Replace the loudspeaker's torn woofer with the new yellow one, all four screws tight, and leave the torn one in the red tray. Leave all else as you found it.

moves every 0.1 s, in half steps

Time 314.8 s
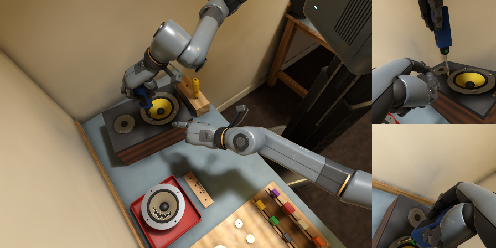C562 R454647354495600508402497482025t520531623i525564623m506582625r485578621e520625433 L489676340473584547595530502000t535422594i530390621m506460565r487462559e600628269

R502506500502500500500
hold
hold
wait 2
R498496502
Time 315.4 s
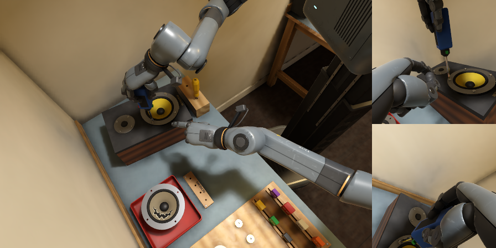C562 R454647354496600508402497482025t520531623i525564623m506582625r485578621e520625433 L489676340473584547595530502000t535422594i530390621m506460565r487462559e600628269

R499498504t498528489i500494499
R499502504
R499506504
R498508500
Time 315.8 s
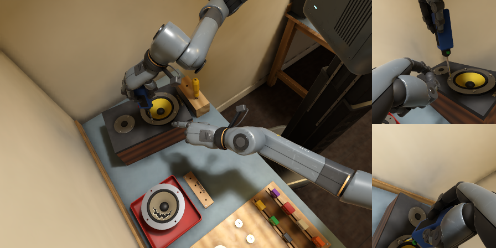C562 R453648355496600508402497482025t518531623i525563623m506582625r485579621e520625433 L489676340473584547595530502000t535422594i530390621m506460565r487462559e600628269

R499510496
R499514496
R500522500t501528488i500497499r501494499
R500528502
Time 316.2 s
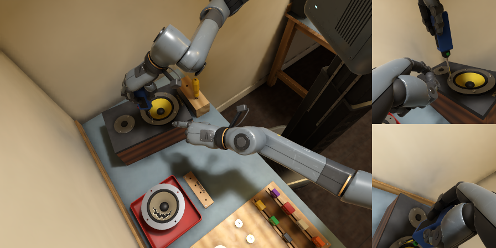C562 R453649354495600508402496482025t518531623i525562623m506582625r484580621e520626433 L489676340472584547595530502000t535422594i530390621m506460565r487462559e600628270

R498530502
hold
Rt502526490i499491497m500482497r500495500
hold
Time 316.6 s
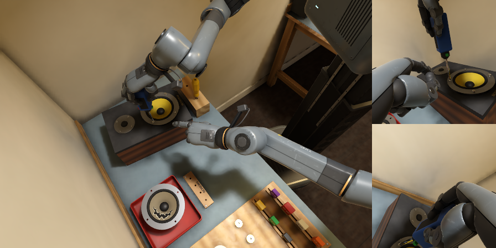C562 R453650354494600508402496482024t518533622i525563623m506584625r484581621e521626433 L490676340472584547595530502000t535422594i530390621m506460565r487462559e600628270

hold
hold
hold
hold
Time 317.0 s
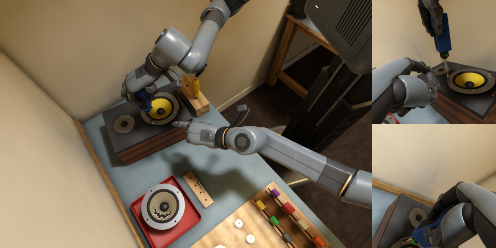C562 R453650354494600508402495482023t518533622i525562623m506584625r484582621e521626433 L490676340472584547595530502000t535422594i530390621m506460565r487462559e600628270

hold
Rt502525489m500481496r500495500
hold
hold
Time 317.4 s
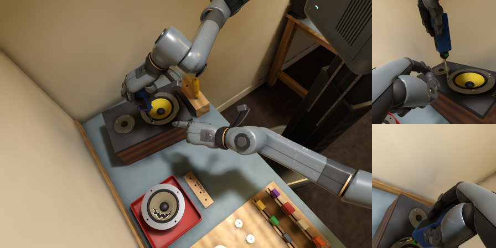C562 R453650354494600508402495482023t518533622i525562623m506584625r484582621e521626433 L490676340472584547595530502000t535422594i530390621m506460565r487462559e600628270

hold
hold
hold
R499524504
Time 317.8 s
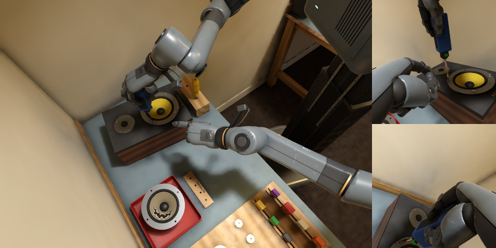C562 R453650354494599508402495482023t518533622i525562623m506584625r484582621e521626433 L490676340472584547595530502000t535422594i530390621m506460565r487462559e600628270

hold
hold
hold
hold
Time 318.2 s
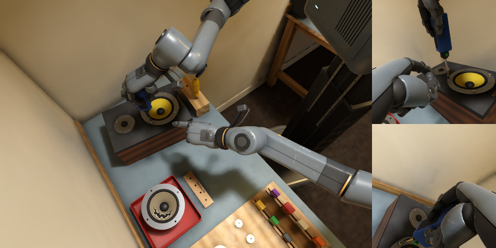C562 R453650354493599508402495482023t517533622i525560622m506584625r484582621e521626433 L490676340472584547595530502000t535422594i530390621m506460565r487462559e600628270

hold
hold
hold
hold
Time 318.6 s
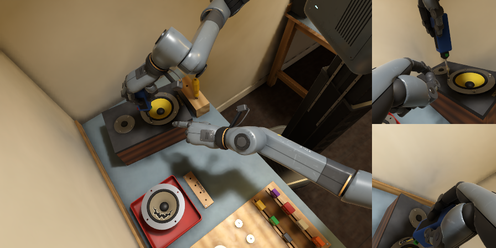C562 R453651354494599508402495482023t517533622i525560622m506584625r484582621e521626433 L489676340472584547595530502000t535422594i530390621m506460565r487462559e600628270

hold
hold
Rt504526490i500495498r500495499
hold
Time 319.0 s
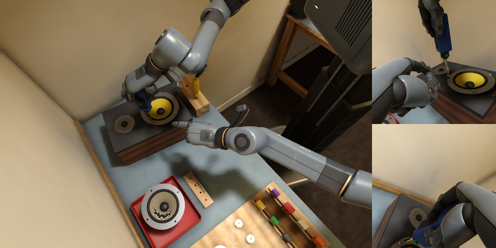C562 R453651354494599508402495482023t517533622i525560622m506584625r484582621e521626433 L489676340472584547595530502000t535422594i530390621m506460565r487462559e600628269

hold
hold
hold
hold
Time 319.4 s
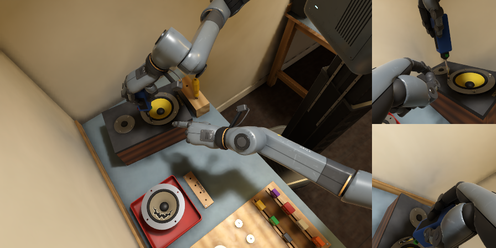C562 R453651354494600508402495482023t518533622i525561622m506584625r484582621e521626433 L489676340472584547595530502000t535422594i530390621m506460565r487462559e600628269

hold
hold
hold
hold
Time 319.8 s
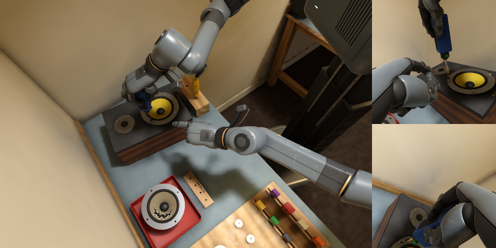C562 R453651354494600508402496482023t518533622i525561622m506584625r484582621e521626433 L489676340472584547595530502000t535422594i530390621m506460565r487462559e600628269

hold
hold
hold
hold
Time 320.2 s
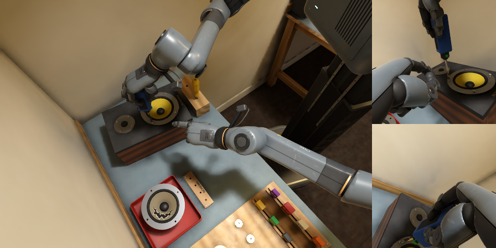C562 R453651354494600508402496482023t518533622i525561622m506584625r484582621e521626433 L489676340472584547595530502000t535422594i530390621m506460565r487462559e600628269

hold
hold
hold
hold
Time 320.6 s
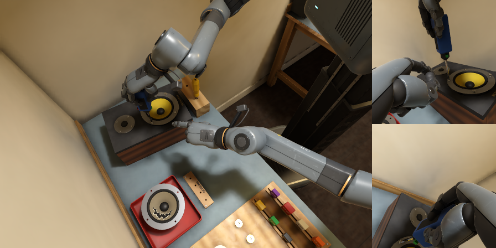C562 R453651354494600508402496482023t518533622i525561622m506584625r484582621e521626433 L489676340472584547595530502000t535422594i530390621m506460565r487462559e600628269

hold
hold
Rt507527489i500498500r500494500
hold
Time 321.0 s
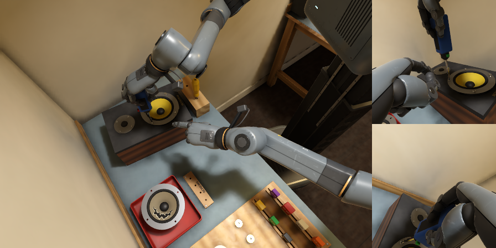C562 R453651353494600508402496480022t513532622i524557621m506584625r484585621e521626433 L489676339472584547595530502000t535422594i530390621m506460565r487462559e600628269

Rt509528488i500501500r500494500
R497510509
R497502507
R497498507t510528488
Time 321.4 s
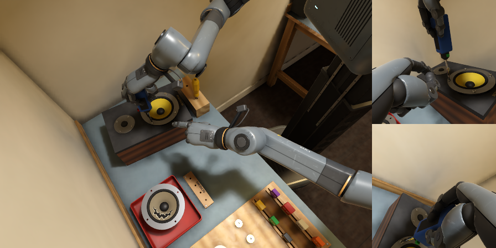C562 R453651354495600508402497480023t514532622i525558621m506584625r484586621e521626433 L489676339473584547595530502000t535422594i530390621m506460565r487462559e600628270

R497492507
R499492506500504500500
R499492504500500500500
R501488504500492500500
